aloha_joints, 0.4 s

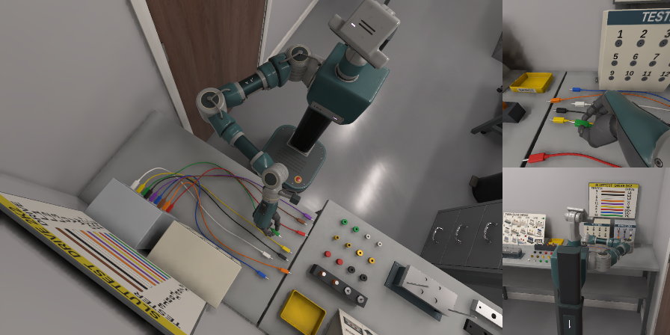R joints 85 31 -89 109 -138 62 -65, 578 88 56, 12 59 -80, 97 -22 -2, 1, tips 16 36 123, 16 58 125, 7 45 63, -10 42 56, -22 42 51. Torso joints 599. Base. Camera 704 -1 1003, -28 -11 -95, -55 84 6
[1.476, 0.536, -1.559, 1.897, -2.409, 1.079, -1.131, 0.01, 0.016, 0.036, 0.123, 0.016, 0.058, 0.125, 0.007, 0.045, 0.063, -0.010, 0.042, 0.056, -0.022, 0.042, 0.051, 0.599, 0.000, 0.000, 0.000]

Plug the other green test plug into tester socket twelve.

[1.511, 0.588, -1.537, 1.940, -2.440, 1.389, -0.846, 0.00, 0.018, 0.055, 0.116, 0.019, 0.039, 0.116, 0.007, 0.044, 0.063, -0.010, 0.042, 0.056, -0.021, 0.041, 0.051, 0.600, 0.000, 0.000, 0.000]
